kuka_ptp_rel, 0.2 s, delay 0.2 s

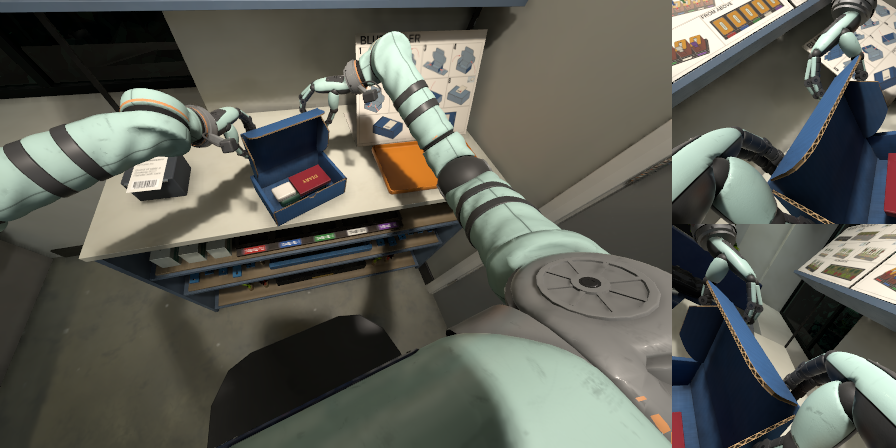R joints 58 40 -12 72 111 -89 -3, 626 -187 179, 0 36 -93, 61 74 28, 45, tips 11 10 105, 17 68 105, 3 68 105. L joints 83 43 -68 97 63 -54 75, 589 -19 178, 14 -32 -94, -86 42 -27, 46, tips 11 -9 104, 18 -67 105, 4 -68 105. Torso joints 223. Base. Camera 141 -29 530, 45 -23 -86, -37 -93 6

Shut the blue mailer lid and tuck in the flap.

R: PTP_REL {A1 -5.57, A2 -1.65, A3 4.52, A4 2.43, A5 3.86, A6 1.43, A7 -8.03}
R: GRIP(43.7)
R: SET_thumb({thumb_x 0.9, thumb_y 1.1, thumb_z -0.1})
L: PTP_REL {A1 -6.88, A2 0.14, A3 2.58, A4 4.31, A5 -13.13, A6 4.13, A7 0.95}
L: GRIP(43.6)
L: SET_thumb({thumb_x 0.8, thumb_y -0.9, thumb_z -0.2})
